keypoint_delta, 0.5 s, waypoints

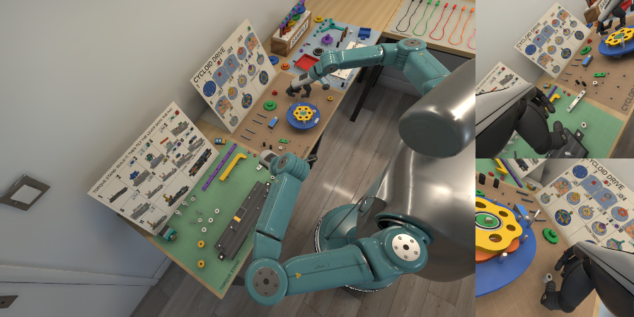R 169 899 797, 0 100 0, -97 0 22, 14, tips 17 26 107, 17 68 108, 6 44 74. L 16 790 375, 0 100 0, 63 0 -78, 10, tips 17 -29 106, 18 -65 107, 6 -43 74. Base. Camera 916, -11 87 47, 99 13 0

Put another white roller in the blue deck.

R500516498504500499495500501t500500499i500501499m500500500 L500500500497500503503500496t500500500i500500500m500500499 B500500500
